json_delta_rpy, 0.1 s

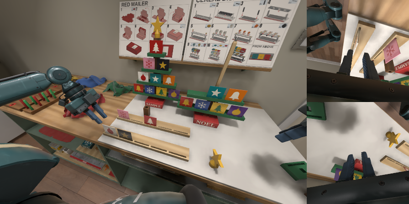R 401 -278 189, 19 20 -96, -71 71 0, 18. L 345 340 121, 4 -49 -87, 100 6 2, 24. Base. Head 18 36. Camera 113 27 441, 77 25 -59, 31 -95 0

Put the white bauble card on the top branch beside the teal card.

{"right": {"position": {"x": -15.3, "y": -8.7, "z": -11.6}, "rotation": {"roll": -0.8, "pitch": 0.9, "yaw": -3.4}}}
